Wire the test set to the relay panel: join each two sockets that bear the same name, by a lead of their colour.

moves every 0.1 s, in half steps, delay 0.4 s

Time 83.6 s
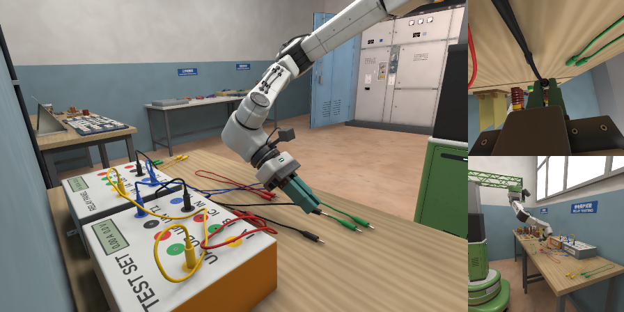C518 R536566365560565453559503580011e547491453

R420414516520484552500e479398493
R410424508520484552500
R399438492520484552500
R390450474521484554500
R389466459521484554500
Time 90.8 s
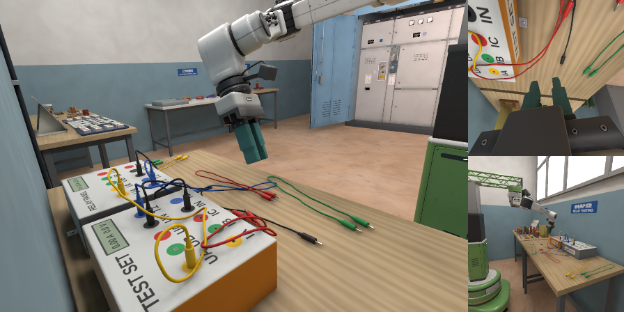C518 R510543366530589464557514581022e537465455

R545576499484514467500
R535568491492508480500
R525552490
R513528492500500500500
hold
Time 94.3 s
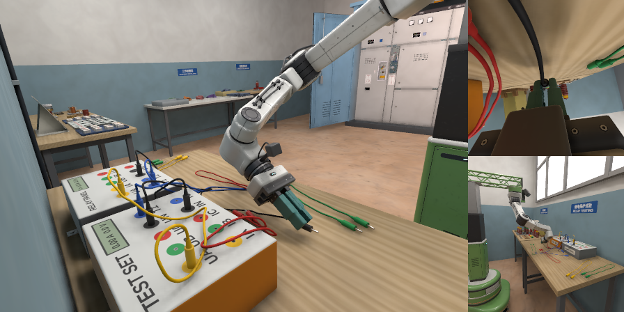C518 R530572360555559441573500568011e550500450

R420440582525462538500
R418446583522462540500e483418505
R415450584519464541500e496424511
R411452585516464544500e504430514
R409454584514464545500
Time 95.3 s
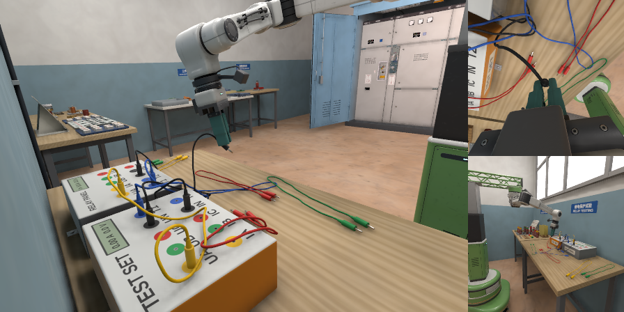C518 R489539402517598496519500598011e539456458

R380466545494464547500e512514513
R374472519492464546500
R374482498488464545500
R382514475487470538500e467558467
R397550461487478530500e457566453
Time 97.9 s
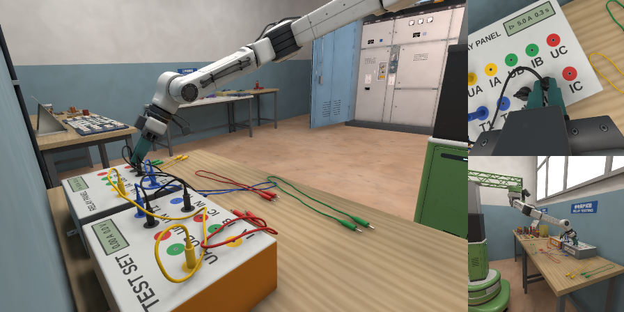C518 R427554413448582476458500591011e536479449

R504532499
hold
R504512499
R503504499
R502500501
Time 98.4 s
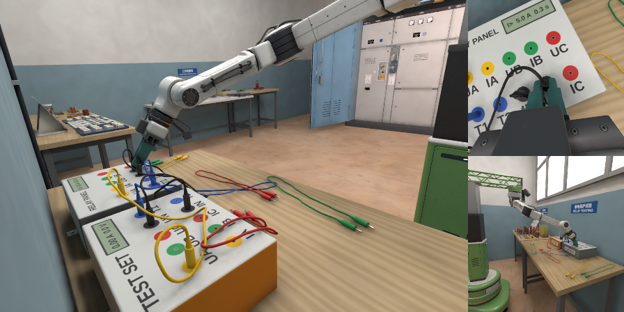C518 R426557413447581475457500591012e536481448

R502498501
hold
hold
hold
R502500501500500500511
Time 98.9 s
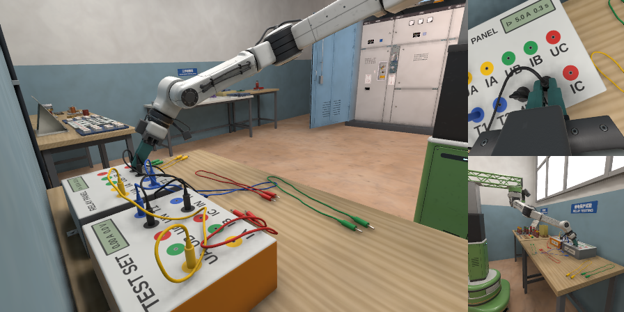C518 R426557413448582476458500591011e536482448

hold
hold
hold
hold
hold
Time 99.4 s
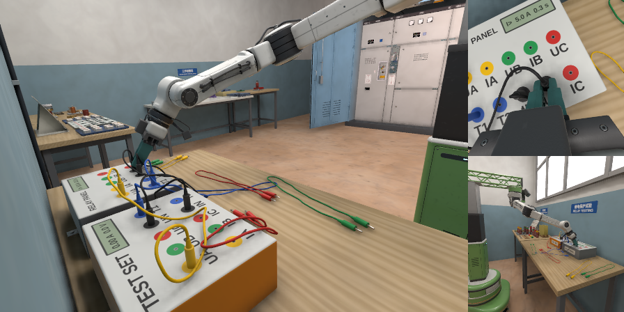C518 R426557413448582476458500591011e536481448

hold
hold
R511470504e508476520
R525436509
R533406509
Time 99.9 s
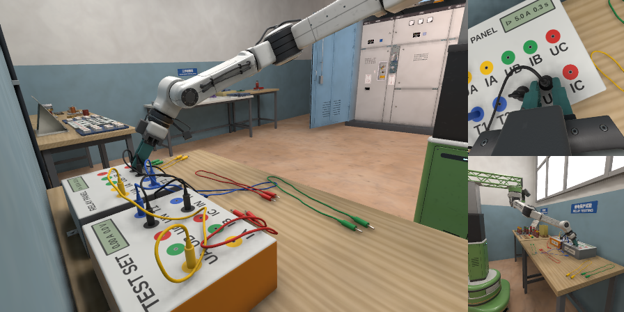C518 R427557414448582476458500591022e536481448

R540396499501504498500e533442552
R563406490501514496500e541452553
R590436485500526494500e552472552
R604476482501540490500
R607506480503550486500
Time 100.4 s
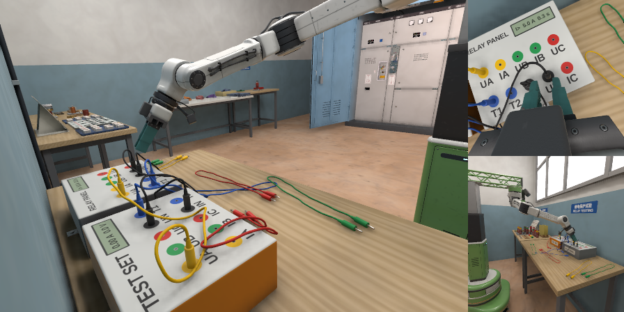C518 R432542415448582476458500591022e540475455

R607526479502554482500
R610536477500554477500
R614540477497552471500e504526495
R617540476497550467500e500520494
R618540474494548464500e504524495
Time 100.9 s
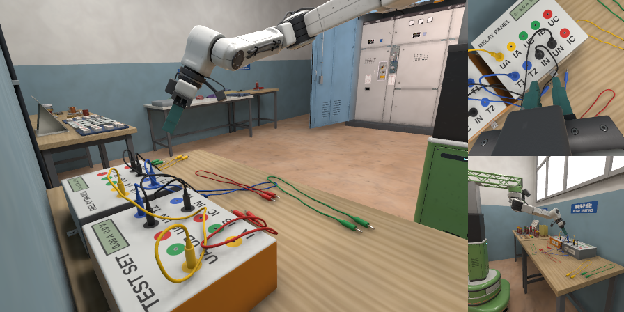C518 R456533410450587494489500599022e551470466

R619542470488544462500
R620540468483540458500
R618538465479536457503
R614536466476532455500e537542504
R613534463472528454500e546542508
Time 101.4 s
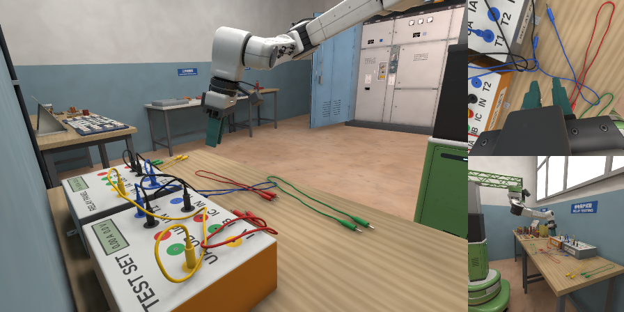C518 R486543404476597508534501594022e554478466

R610532465467524454500e555546507
R606530463465522456500
R602526464465518456500
R597524464462516457500
R593524465460514458500
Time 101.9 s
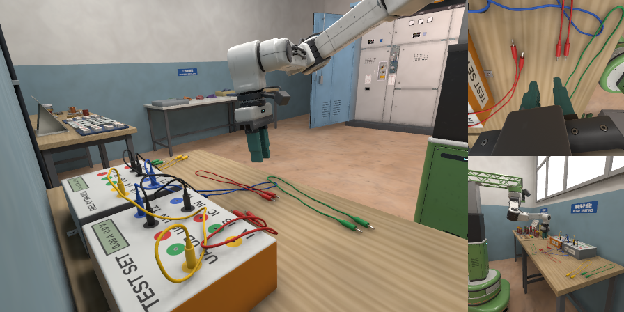C518 R516552395515598488560501580025e563489467

R591526464459510460500
R590536462464506464500
R584544462470504470500
R565546466481504483500
R543544475492502493500
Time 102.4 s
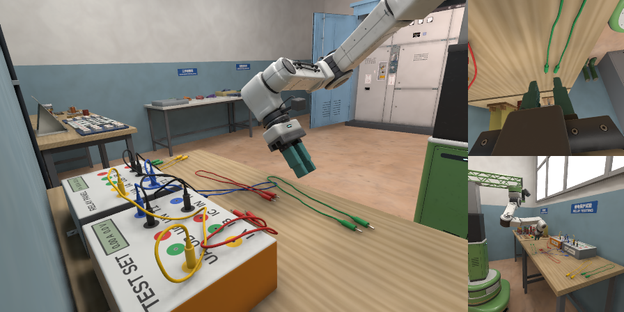C518 R542559386545576453572501569025e581502467

R522526486
R506510496
hold
hold
hold
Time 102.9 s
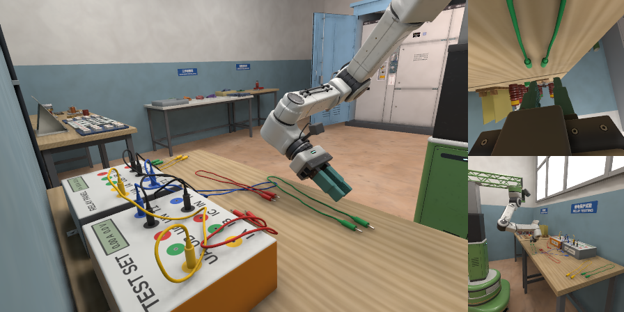C518 R559570377555557439574500567025e594512462

R510512489
R521524478
R525530473
R525530473499500497500
R521528478
R515524482500500500500
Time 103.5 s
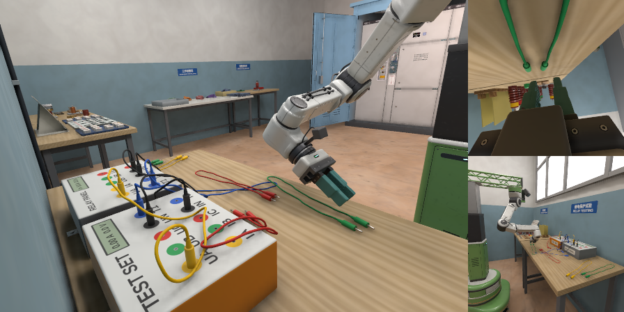C518 R560572376555557439574500567025e594513462

R508518490
R505512498
hold
R500500500
R500500500500500500475
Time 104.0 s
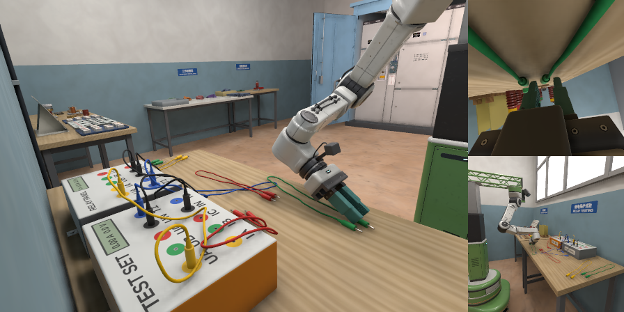C518 R566580370556556439574500567025e595517458

hold
hold
hold
hold
hold
hold
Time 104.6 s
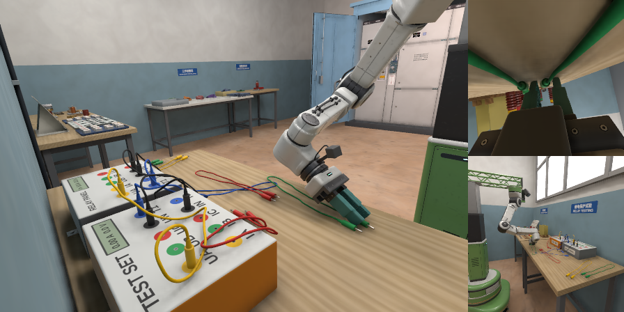C518 R566581370556556439574500567018e595518458

hold
R489468502502500501500
R474438508503498503500
R453420519506492506500e465476515
R433418527511486510500
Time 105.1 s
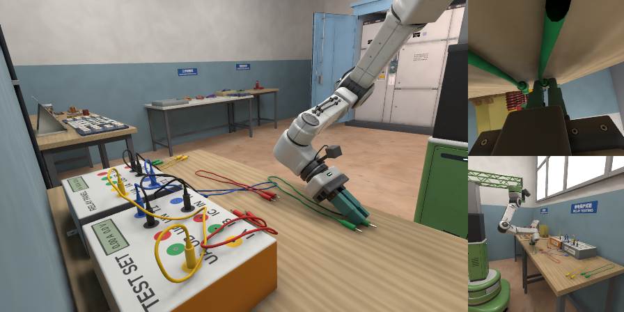C518 R566581370556556439574500567012e595518458

R417424536517480519500
R409432542521474524500
R403438546522470529500
R400444549523468531500
R396448554522468533500
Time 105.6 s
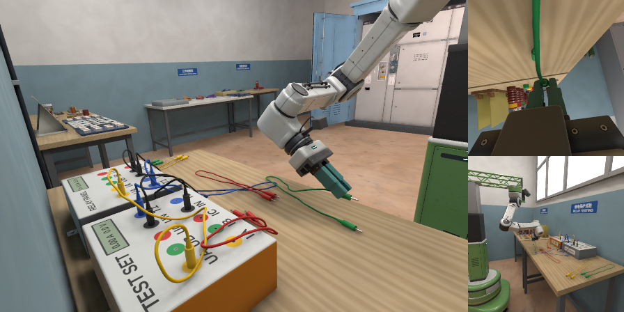C518 R554564374556564447569500572012e588512461

R395450556520468535500
R395454558517470536500
R392456559515470537500
R390458559512468538500
R388460558509468539500e476446507
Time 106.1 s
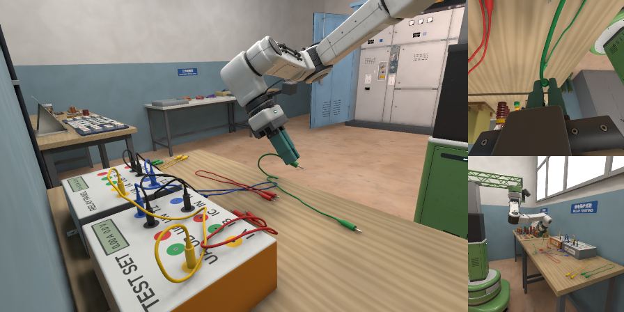C518 R528548388545586476546500589012e563496463

R387462555509468539500
R385464550507468541500
R379466542503468539500
R375468534501470540500e488478498
R374470521498470542500
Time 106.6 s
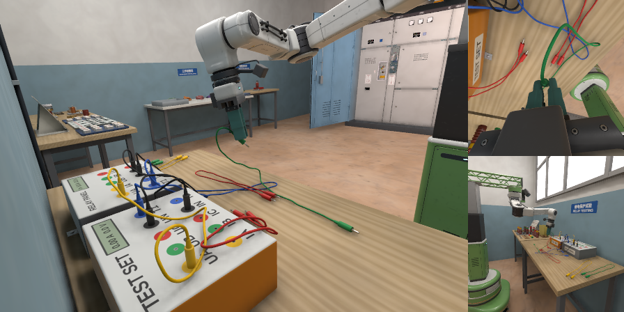C518 R499537403517598496519501598012e553481464

R373472506496468541500
R371478488494468540500e475508476
R372486472492470542500e467514467
R375496458490470539500e467522461
R383510448489472536500e462526452
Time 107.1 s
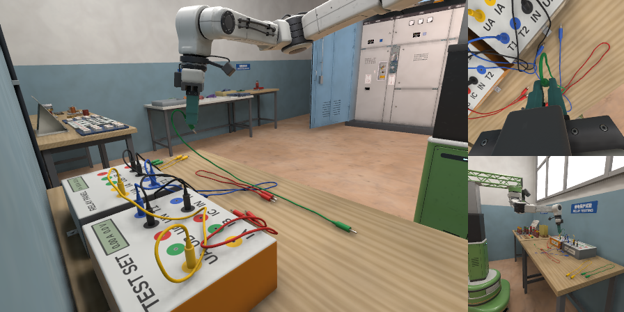C518 R466528412482598497490501600012e548473463

R394534441490478528500
R410556443491484520500
R434580453493492513500
R456592469e476542441
R477588481e486534455
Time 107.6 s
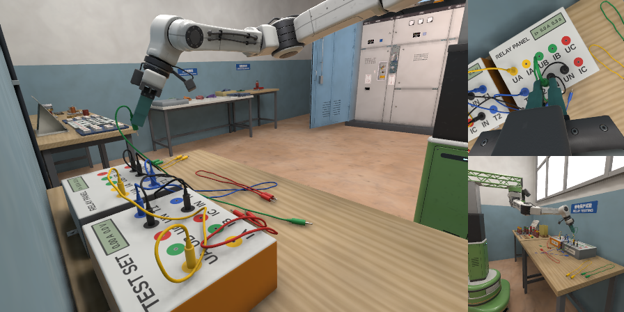C518 R434527402454587482464500593012e539477453

R493570491499500502500
R501542496
hold
R500502500
hold
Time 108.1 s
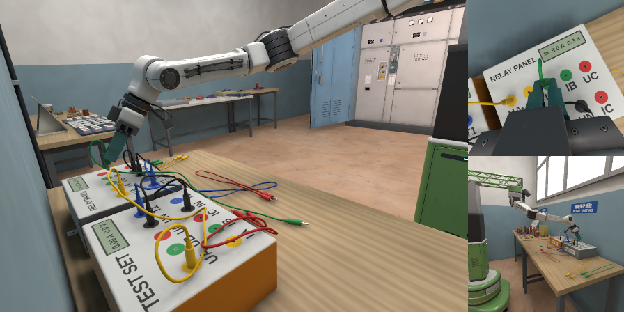C518 R420546393449582476458500591012e530486437

hold
R502508501
R502518501
R501518498
R501512498
R500510500
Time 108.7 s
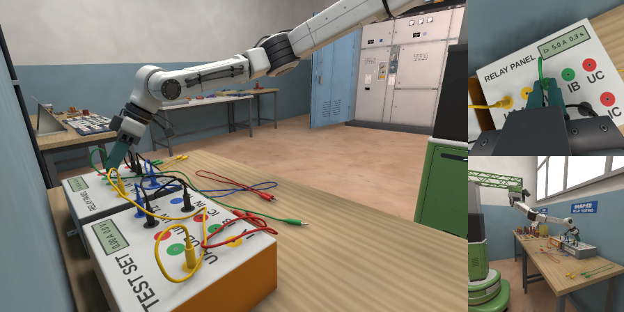C518 R420550393448582476458500591012e531489435

R500510500
hold
R500504500
hold
hold
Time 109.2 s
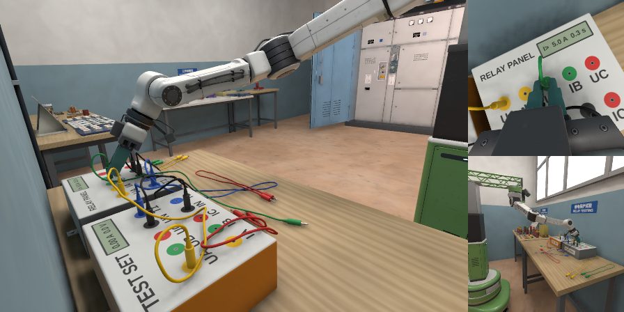C518 R420554393448582476458500591012e531491434

R502512501
R502522501
R502530501
R504532501
R504530501
R504524501
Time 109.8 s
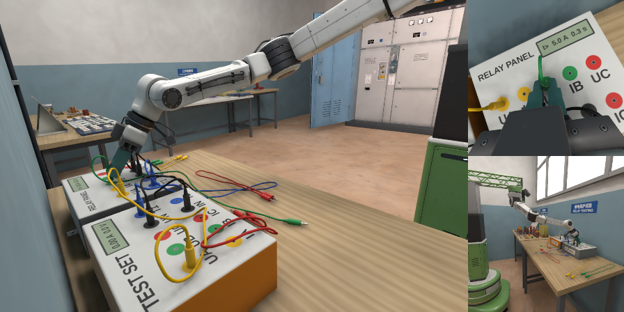C518 R420555393448582476458500591012e531491433

R504514501
R502506501
R502502501
R502500501
hold
